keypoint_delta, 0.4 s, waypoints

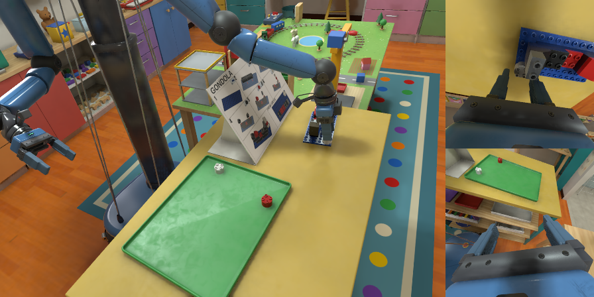R -552 544 652, 76 53 -38, -21 -35 -91, 94. L 284 659 817, 16 99 -6, 38 0 92, 43. Base. Camera 709, -8 64 76, 99 12 0

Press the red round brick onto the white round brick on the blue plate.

R501499499 L500494498499500500501500500 B500501500
